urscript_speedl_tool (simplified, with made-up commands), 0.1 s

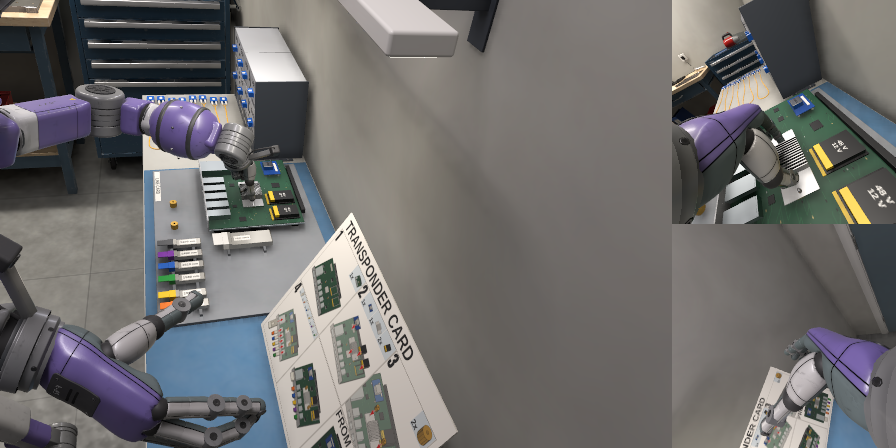R -60 401 308, 72 27 64, 57 30 -76, 96, tips 15 -12 123, 21 106 124, 4 106 125, -13 107 122. L -125 764 1091, 17 98 5, 26 0 -97, 28, tips 15 -17 124, 15 -75 125, 6 -45 63, -10 -43 56. Base. Camera 815, 7 61 79, 99 -11 0

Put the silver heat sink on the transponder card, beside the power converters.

right: speedl(in_tool([0.000, 0.000, 0.000, 0.00, 0.00, 0.00]), a=5)
right: rq_move(0)
right: set_thumb([0.000, 0.000, 0.000])
right: set_index([0.000, 0.000, 0.000])
right: set_middle([0.000, 0.000, 0.000])
right: set_ring([0.000, 0.000, 0.000])
left: speedl(in_tool([0.000, 0.000, 0.000, 0.00, 0.00, 0.00]), a=5)
left: rq_move(170)
left: set_thumb([-0.002, 0.023, -0.001])
left: set_index([0.004, -0.026, 0.000])
left: set_middle([0.000, 0.000, 0.000])
left: set_ring([0.000, 0.000, 0.000])
set_base([0.000, 0.000, 0.00])
